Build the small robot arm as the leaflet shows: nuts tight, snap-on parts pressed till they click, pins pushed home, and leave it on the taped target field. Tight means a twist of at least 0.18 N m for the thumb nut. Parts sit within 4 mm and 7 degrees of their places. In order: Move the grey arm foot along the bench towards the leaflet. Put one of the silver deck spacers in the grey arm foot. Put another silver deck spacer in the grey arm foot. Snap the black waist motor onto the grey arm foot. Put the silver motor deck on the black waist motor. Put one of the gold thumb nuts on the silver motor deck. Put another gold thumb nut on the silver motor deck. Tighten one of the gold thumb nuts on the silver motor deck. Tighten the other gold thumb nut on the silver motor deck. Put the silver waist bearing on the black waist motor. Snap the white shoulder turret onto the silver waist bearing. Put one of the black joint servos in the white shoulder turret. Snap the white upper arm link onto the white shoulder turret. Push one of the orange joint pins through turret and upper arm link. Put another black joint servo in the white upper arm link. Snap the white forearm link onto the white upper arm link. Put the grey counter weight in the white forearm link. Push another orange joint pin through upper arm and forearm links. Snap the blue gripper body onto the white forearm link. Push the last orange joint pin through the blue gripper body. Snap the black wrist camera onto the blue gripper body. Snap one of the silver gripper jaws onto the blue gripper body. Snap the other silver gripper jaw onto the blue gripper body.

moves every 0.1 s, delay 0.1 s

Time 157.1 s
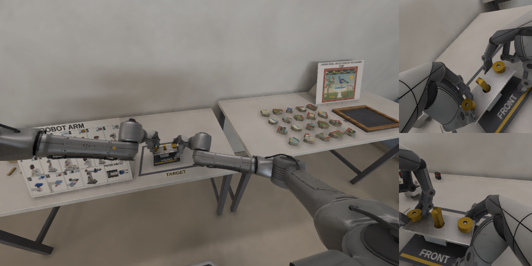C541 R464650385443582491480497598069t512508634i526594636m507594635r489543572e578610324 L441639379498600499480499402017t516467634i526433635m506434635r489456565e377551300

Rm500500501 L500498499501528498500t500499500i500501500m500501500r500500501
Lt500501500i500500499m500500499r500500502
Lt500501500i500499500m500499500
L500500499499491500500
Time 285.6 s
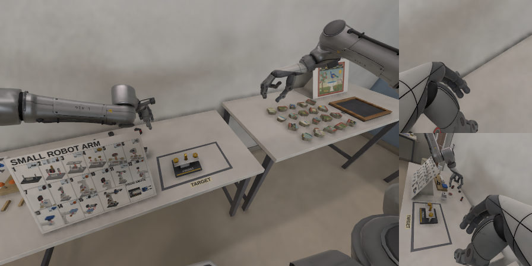C541 R576571391477596486407482531038t514523634i525578635m507577636r489543572e633537310 L437609396515599505527501404053t513484634i525415635m507415635r489456572e385531300

B529568471
B529567471
B528564472
B527561474
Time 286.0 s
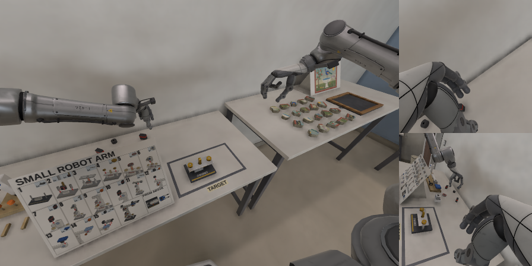C541 R576571391477596485407482531038t514523634i525578635m507577636r489543572e633537309 L437609396515599505527501404053t513484634i525415635m507415635r489456572e385531300

B524557476
B521551478
B519546480
B517539483
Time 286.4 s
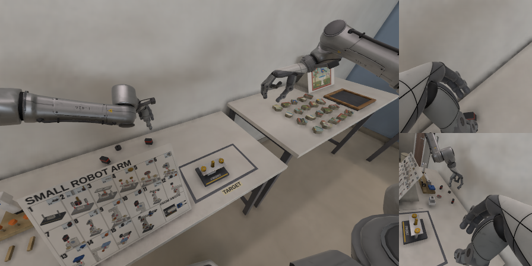C541 R576571390477596485407483531038t514523634i525578635m507577636r489543572e633537309 L438609396515599505527501404053t513484634i525415635m507415635r489456572e385531300

B514531486
B510523490
B506515494
B502507497
